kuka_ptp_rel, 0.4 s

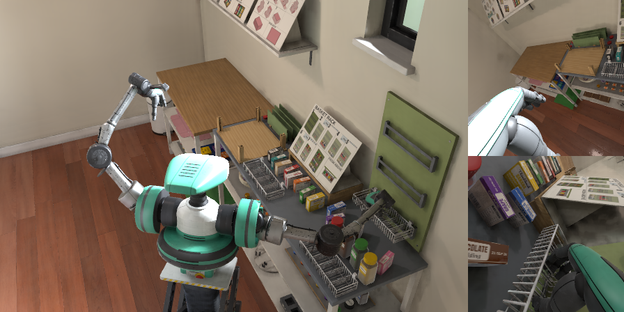R joints 132 99 -116 64 113 -62 -85, 420 -718 127, 24 -34 -91, 81 58 0, 46, tips 15 18 124, 21 79 126, 4 79 126, -12 75 122, -28 74 109. L joints 8 138 49 79 125 -96 25, 393 267 577, 0 0 -100, -100 0 0, 96, tips 15 12 123, 21 -106 124, 4 -106 125, -13 -107 122, -28 -104 102. Torso joints 219. Base. Camera -1122 -465 1543, 77 21 -60, 23 -97 -4

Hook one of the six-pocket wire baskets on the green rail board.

R: PTP_REL {A1 -0.78, A2 0.63, A3 -1.81, A4 0.56, A5 1.84, A6 2.81, A7 -1.43}
R: GRIP(31.6)
R: SET_thumb({thumb_x 1.7, thumb_y 0.1, thumb_z -0.1})
